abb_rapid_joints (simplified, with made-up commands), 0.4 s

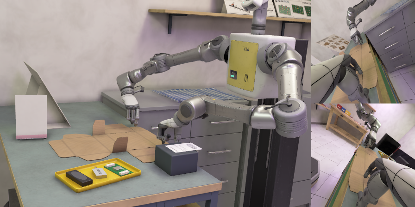R joints 45 60 -55 107 100 -52 -43, 572 -184 21, -1 12 -99, 9 99 12, 28, tips 15 20 122, 17 81 124, 7 47 80, -11 43 71. L joints 35 58 -53 122 70 -46 -10, 532 141 21, 2 -13 -99, -33 94 -13, 28, tips 15 -20 122, 16 -81 124, 6 -47 81, -11 -43 72. Torso joints 741. Base. Camera 1139 1469 522, -37 -90 -22, -93 36 6
T_ROB_R: MoveAbsJ [45.1,59.5,-54.8,107.4,99.5,-51.6,-42.9], v10, fine, tool0;
T_ROB_R: g_MoveTo 27.8;
T_ROB_R: Set_thumb [14.6,19.8,122.3];
T_ROB_R: Set_index [16.6,80.7,123.8];
T_ROB_R: Set_middle [6.5,46.9,80.4];
T_ROB_R: Set_ring [-10.7,43.4,71.1];
T_ROB_L: MoveAbsJ [35.4,57.9,-52.6,122.1,70.0,-46.4,-9.6], v10, fine, tool0;
T_ROB_L: g_MoveTo 28.1;
T_ROB_L: Set_thumb [14.6,-19.7,122.3];
T_ROB_L: Set_index [16.4,-81.3,123.8];
T_ROB_L: Set_middle [6.5,-46.8,80.6];
T_ROB_L: Set_ring [-11.0,-43.3,71.5];
Set_torso [741.1];
Set_base [0.0,0.0,0.0];

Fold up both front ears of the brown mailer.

T_ROB_R: MoveAbsJ [44.8,59.2,-54.9,107.0,99.5,-51.6,-43.7], v10, fine, tool0;
T_ROB_R: Set_thumb [14.3,19.6,122.2];
T_ROB_R: Set_index [16.2,80.7,124.1];
T_ROB_R: Set_middle [6.5,46.9,79.9];
T_ROB_R: Set_ring [-10.3,43.7,71.1];
T_ROB_L: MoveAbsJ [35.4,57.6,-53.0,121.6,70.1,-46.4,-10.2], v20, fine, tool0;
T_ROB_L: Set_thumb [14.4,-19.1,122.3];
T_ROB_L: Set_index [16.1,-81.3,123.8];
T_ROB_L: Set_middle [6.5,-46.8,80.7];
T_ROB_L: Set_ring [-11.0,-44.1,71.1];
Set_base [0.2,0.0,0.0];
